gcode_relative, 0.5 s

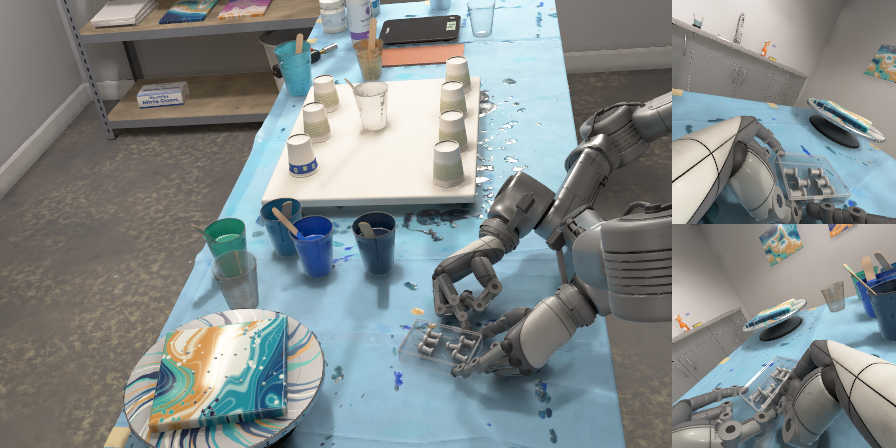R 654 130 19, -9 84 -53, 99 10 0, 0, tips 22 47 87, 19 49 133, 6 47 81, -11 43 71. L 646 185 18, 81 -22 -54, -27 -96 -3, 44, tips 12 -10 134, 18 -91 135, 7 -48 68, -11 -46 60. Camera 585 1031 834, 21 -80 -56, -98 -16 -14

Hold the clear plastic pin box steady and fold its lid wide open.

T1 G91 G1 X1.8 Y2.9 Z11.0
T1 M100 (index) -0.4 1.4 0.6
T2 G91 G1 X1.0 Y0.4 Z-2.7 A-0.3 B0.0 C0.0 S28.6
